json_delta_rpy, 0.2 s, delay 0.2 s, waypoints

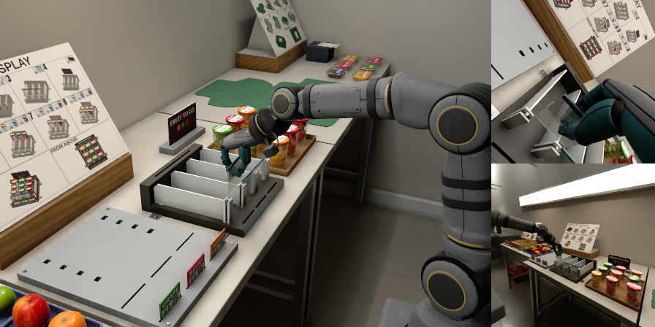R 524 -124 926, 10 -15 -98, 100 3 9, 0, tips 13 32 104, 17 43 105, 4 43 105. Base. Camera 135 700 1401, 36 -82 -45, -91 -41 2

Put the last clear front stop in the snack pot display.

{"arm": {"position": {"x": 2.0, "y": 0.6, "z": -11.9}, "rotation": {"roll": -0.3, "pitch": 1.5, "yaw": 2.1}, "thumb": {"thumb_x": 0.8, "thumb_y": 8.6, "thumb_z": -3.2}, "index": {"index_x": -0.4, "index_y": -5.8, "index_z": -2.3}, "middle": {"middle_x": 0.3, "middle_y": -2.9, "middle_z": -1.2}}, "base": {"forward": -0.8, "left": 0.0, "turn_left": 0.0}}
